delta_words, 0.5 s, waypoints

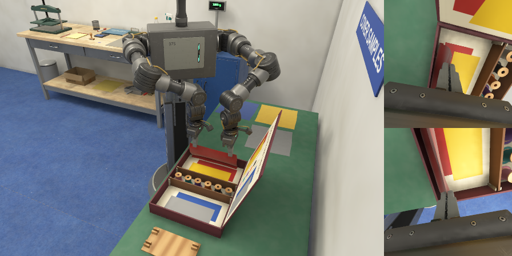R 20 838 1103, 0 100 0, -39 0 -92, 2. L 192 838 1030, 8 100 -3, -40 0 -92, 2. Base. Camera 1752, 0 56 83, 100 0 0

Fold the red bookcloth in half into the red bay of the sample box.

R left 9 down 22 near 20 close 1 L left 9 down 22 near 20 tipaway 0 close 2 B500500500
